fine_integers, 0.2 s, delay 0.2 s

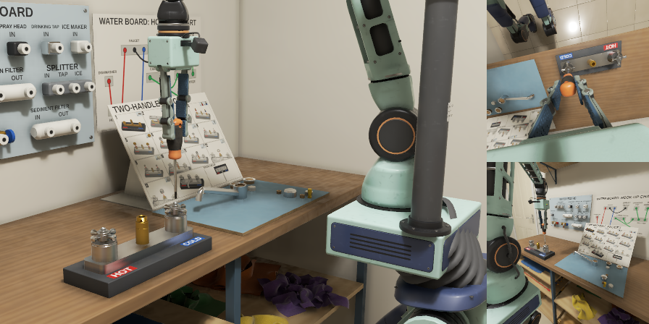R 414 235 267, -1 0 -100, -6 100 0, 31. Base. Camera -403 1182 467, 55 -81 -21, -82 -57 1
41353,23452,26687,896,-31343,-53,3107,0,0,0

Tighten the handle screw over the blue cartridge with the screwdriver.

41479,23507,26278,911,-31360,-50,0,-14,-15,0
